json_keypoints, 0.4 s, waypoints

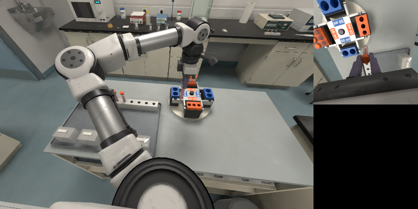R 692 -75 240, 0 0 -100, -100 -2 0, 20. Base. Head 6 50. Camera 247 8 610, 64 7 -77, 11 -99 0
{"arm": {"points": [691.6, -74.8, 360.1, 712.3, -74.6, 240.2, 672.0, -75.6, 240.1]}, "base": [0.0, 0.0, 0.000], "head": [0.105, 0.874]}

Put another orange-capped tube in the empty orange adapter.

{"arm": {"points": [688.2, -125.4, 349.8, 697.8, -125.2, 229.8, 677.7, -125.9, 229.9]}, "base": [0.0, -0.8, 0.000]}
